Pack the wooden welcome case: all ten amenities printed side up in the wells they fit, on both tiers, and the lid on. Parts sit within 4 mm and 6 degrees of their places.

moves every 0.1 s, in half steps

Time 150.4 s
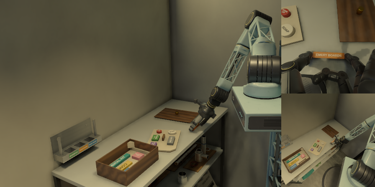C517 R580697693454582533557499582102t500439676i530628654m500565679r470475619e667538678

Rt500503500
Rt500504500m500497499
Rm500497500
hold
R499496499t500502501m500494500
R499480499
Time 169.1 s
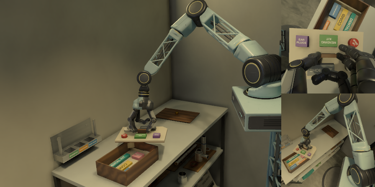C517 R492666621491594468402497518044t500467675i530541678m500535679r470475619e579519662

R494498494
hold
hold
R488498487500482500500
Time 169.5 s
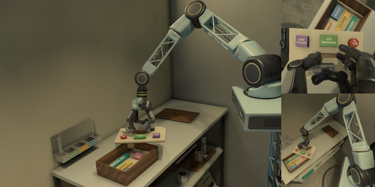C517 R492666620493594467401498515044t500467675i530541678m500535679r470475619e578520662

R477498475500466500500
R470498468500460500500
R470498468501458501500
R471498470501458501500e461536493
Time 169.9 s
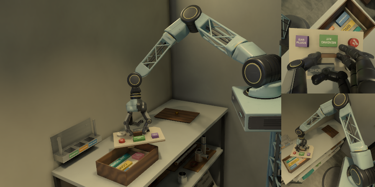C517 R486666614502594466401497487044t500467675i530541678m500535679r470475619e571527661

R470498468500460500500
R471498470500460500500
R470498468500460500500
R471498470500460500500
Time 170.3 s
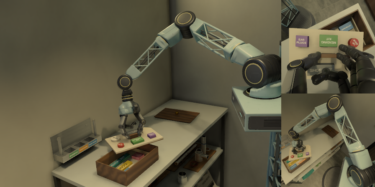C517 R480665607513594469410498457044t500467675i530541678m500535679r470475619e562534659

R471498470500460500500
R472500468499458501500e455534479
R471502467499460501500e457534478
R472508471500464500500e455530473
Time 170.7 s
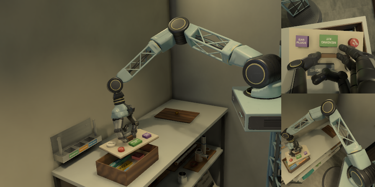C517 R474666601522594473427497432044t500467675i530541678m500535679r470475619e552541654

R477510475501468501500e458528474
R486516483501478501500e472522482
R496518493501490501500
R500512500
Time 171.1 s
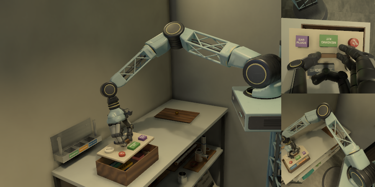C517 R471670597526594478440498420044t500467675i530541678m500535679r470475619e546545650

R500506500499500501500
hold
hold
hold
